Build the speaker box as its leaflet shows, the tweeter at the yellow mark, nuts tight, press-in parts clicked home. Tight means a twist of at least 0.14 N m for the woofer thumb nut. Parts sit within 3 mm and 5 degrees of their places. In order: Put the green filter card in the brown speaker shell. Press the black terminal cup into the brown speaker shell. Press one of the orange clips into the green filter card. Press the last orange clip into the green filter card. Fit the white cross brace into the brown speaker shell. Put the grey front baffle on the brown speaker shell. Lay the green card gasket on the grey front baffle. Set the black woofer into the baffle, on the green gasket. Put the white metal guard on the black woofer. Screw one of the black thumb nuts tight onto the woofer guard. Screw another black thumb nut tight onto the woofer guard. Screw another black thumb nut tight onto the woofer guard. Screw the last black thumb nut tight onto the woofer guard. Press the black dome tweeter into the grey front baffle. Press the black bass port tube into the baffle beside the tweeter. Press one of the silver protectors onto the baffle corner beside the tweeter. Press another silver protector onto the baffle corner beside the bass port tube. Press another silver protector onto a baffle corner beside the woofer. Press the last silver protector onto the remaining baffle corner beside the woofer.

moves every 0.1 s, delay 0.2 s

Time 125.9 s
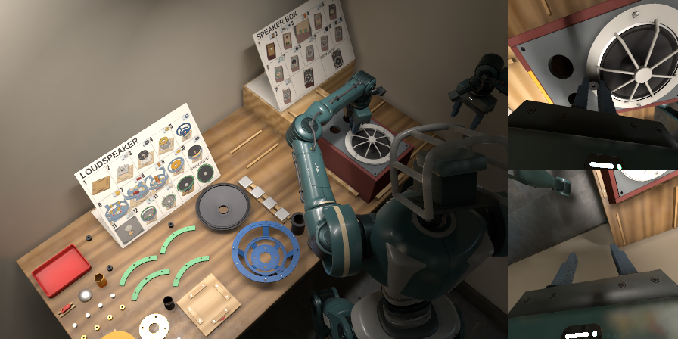C554 R662779504500600500445500583062e719747462 L586818528502600500506500400017e536756471

L500501500502557501500e499504501
L500501500502557500500
L500501500501556500500
L500501500501556500500e499502500
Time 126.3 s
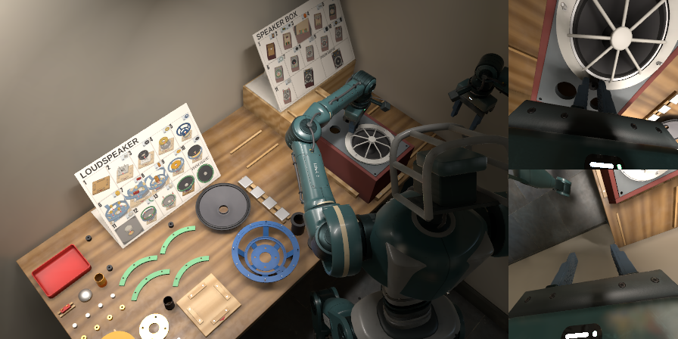C554 R662779504500600500445500583062e719748462 L586819528501600500430501429017e536758471

L500501500502557500500
L500501500502557501500
L499501500501555501500
L499501500501556500500e498503500
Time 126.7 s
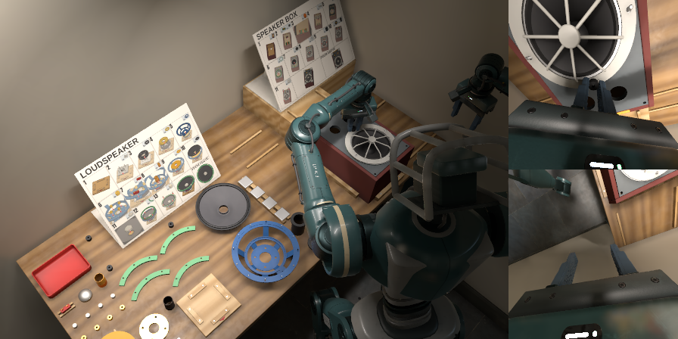C554 R662779504500600500445500583062e719748462 L586819528502600501400502494017e535759471

L499501500501557500500
L499501500502556501500
L499501500502555501500e499501500
L499501500501556501500
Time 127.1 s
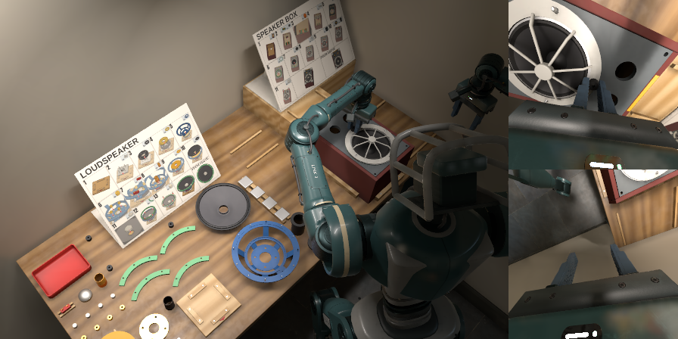C554 R662779504500600500445500583062e719747462 L586819528502600500429501570017e535760471

L499501500501556501500
L498501500502557501500
L498501500502556501500e498502500
L499501500502557501500
